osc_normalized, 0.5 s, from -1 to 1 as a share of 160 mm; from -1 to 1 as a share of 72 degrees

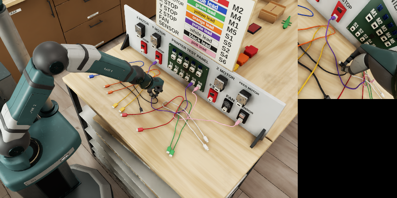R 159 590 34, 5 -4 -100, 11 99 -3, 0, tips 15 36 125, 17 58 127, 6 45 63. Base. Camera 715 27 1009, -45 42 -78, 69 72 -1

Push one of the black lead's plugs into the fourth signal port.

[0.002, 0.004, -0.124, 0.018, -0.030, 0.044, 1.00, 0.000, 0.000, 0.000, 0.000, 0.000, 0.000, 0.000, 0.000, 0.000, 0.000, 0.000, 0.000]
